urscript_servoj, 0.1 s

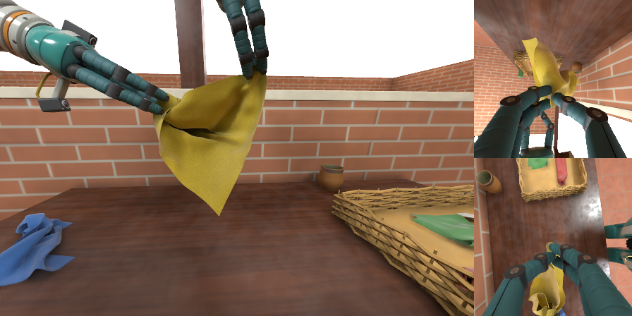R joints 149 21 -129 68 -34 88 47, 464 -24 359, 1 -31 -95, -100 -1 0, 0, tips 0 -5 146, 12 2 147, -12 5 147. L joints 81 84 -68 109 148 -41 -150, 470 128 309, 18 -87 -47, 98 20 0, 0, tips 0 8 144, 12 -9 146, -12 -8 146. Torso joints 479. Base. Head 0 14. Camera 201 0 284, 97 0 -25, 0 -100 0
servoj([2.5935, 0.3699, -2.2430, 1.1839, -0.5855, 1.5383, 0.8142]) # right
rq_move(255) # right
set_thumb([0.000, -0.005, 0.146]) # right
set_index([0.012, 0.002, 0.147]) # right
set_middle([-0.012, 0.005, 0.147]) # right
servoj([1.4096, 1.4649, -1.1817, 1.8997, 2.5879, -0.7124, -2.6250]) # left
rq_move(255) # left
set_thumb([0.000, 0.008, 0.144]) # left
set_index([0.012, -0.009, 0.146]) # left
set_middle([-0.012, -0.008, 0.146]) # left
set_torso([0.479])
set_base([0.000, 0.000, 0.0000])
set_head([-0.0006, 0.2511])

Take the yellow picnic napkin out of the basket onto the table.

servoj([2.5642, 0.2923, -2.2111, 1.0920, -0.6799, 1.6890, 0.8316]) # right
set_thumb([0.000, 0.009, 0.139]) # right
set_index([0.012, -0.010, 0.142]) # right
set_middle([-0.012, -0.006, 0.142]) # right
servoj([1.3619, 1.4336, -1.1279, 1.8674, 2.5789, -0.7687, -2.6484]) # left
set_thumb([0.000, -0.001, 0.140]) # left
set_index([0.012, 0.000, 0.142]) # left
set_middle([-0.012, 0.000, 0.143]) # left
set_base([0.000, 0.000, -0.0001])
